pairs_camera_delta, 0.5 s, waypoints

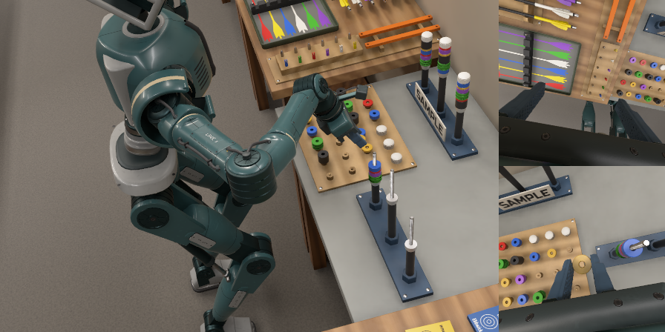R 257 -68 1528, 60 46 65, 20 70 -69, 28. L 163 -622 1772, 16 68 72, 20 69 -70, 110. Base. Camera 2049, -16 -68 -72

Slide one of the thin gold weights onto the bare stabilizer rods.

R: position x=-7 y=+26 z=-85 rotation rx=-0.2 ry=-0.1 rz=+0.3 grip=-12 | L: position x=+0 y=+0 z=+0
